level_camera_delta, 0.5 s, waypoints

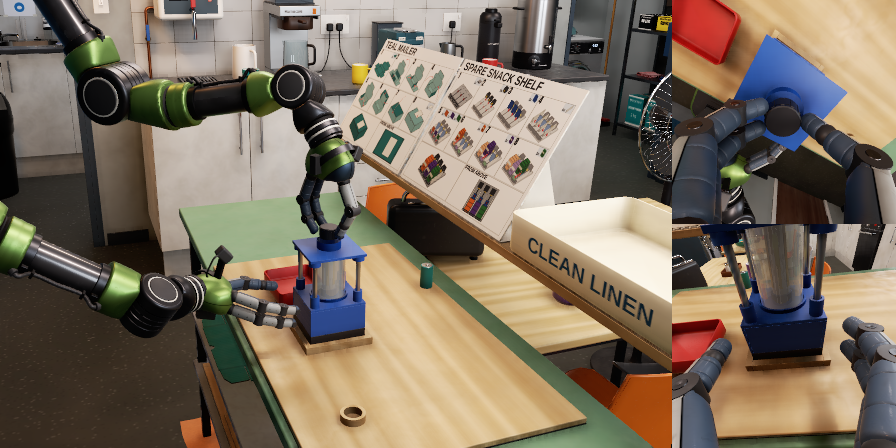R -94 549 1082, 90 27 33, 35 0 -94, 104, tips 0 -60 148, 12 61 149, -12 61 149. L -7 426 1113, -1 100 0, 75 1 -66, 30, tips 0 24 145, 12 -22 146, -12 -24 146. Base. Camera 644, 0 35 94, 100 -1 0

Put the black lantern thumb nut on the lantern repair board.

R519515509500500500515t500491497i500506498m500506498 L501500501499631499505t500502500i500498500m500499500 B500500500
